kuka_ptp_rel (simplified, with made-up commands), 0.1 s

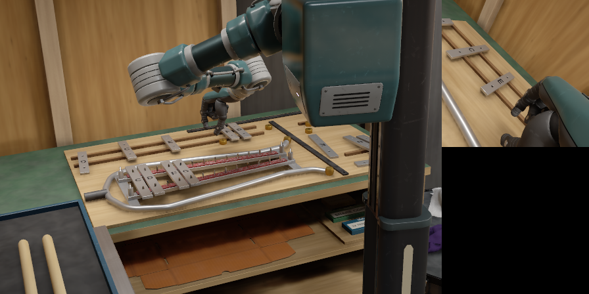R joints 67 13 121 123 -9 -89 -93, 224 -553 95, 19 -10 -98, 57 -80 19, 16, tips 15 25 124, 15 68 126, 7 43 74, -10 40 66, -21 39 60. Torso joints 777. Base. Camera 330 1115 692, -7 -93 -37, -99 10 -5

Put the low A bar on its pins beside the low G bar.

PTP_REL {A1 -4.10, A2 -0.53, A3 0.15, A4 -0.52, A5 4.79, A6 0.06, A7 5.73}
GRIP(15.6)
